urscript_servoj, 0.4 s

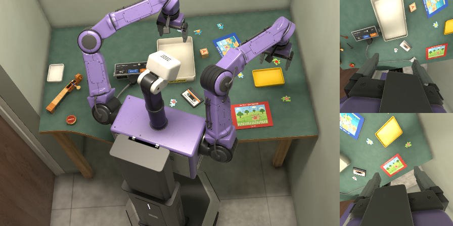R joints 161 -16 -30 90 53 -98 1, 485 -333 1053, 0 0 -100, 0 -100 0, 94. L joints 147 24 67 83 95 126 -171, 441 91 1124, 0 0 -100, 0 -100 0, 94. Torso joints 608. Base. Camera -561 -408 2469, 42 24 -87, 37 -93 -8
servoj([2.8122, -0.2848, -0.5281, 1.5657, 0.9320, -1.7162, 0.0152]) # right
rq_move(0) # right
servoj([2.5602, 0.4215, 1.1742, 1.4537, 1.6564, 2.2003, -2.9851]) # left
rq_move(0) # left
set_torso([0.608])
set_base([0.000, 0.000, 0.0000])

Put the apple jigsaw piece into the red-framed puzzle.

servoj([2.8179, -0.2864, -0.5296, 1.5741, 0.9305, -1.7118, 0.0092]) # right
servoj([2.5629, 0.4232, 1.1760, 1.4581, 1.6568, 2.2004, -2.9821]) # left
set_base([0.043, 0.004, 0.1925])
